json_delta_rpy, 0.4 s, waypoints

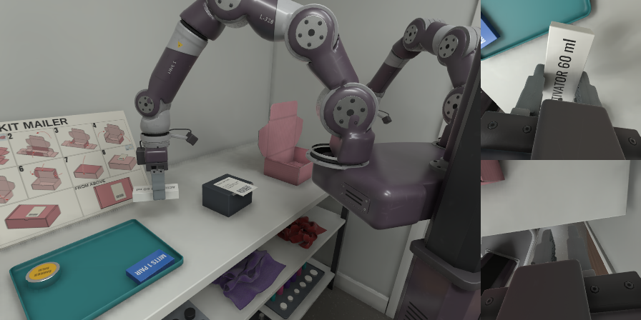R 514 -256 123, 11 7 -99, 54 -84 0, 20. L 247 565 111, 0 1 -100, 100 -2 0, 41. Base. Camera -399 552 423, 90 -28 -34, -29 -96 4

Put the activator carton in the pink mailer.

{"right": {"position": {"x": 0.0, "y": -0.7, "z": -0.2}}, "left": {"position": {"x": 53.2, "y": -136.4, "z": 33.7}, "rotation": {"roll": -0.2, "pitch": 0.1, "yaw": -15.6}, "grip": 0.33}, "base": {"forward": 0.0, "left": 0.1, "turn_left": 0.0}}
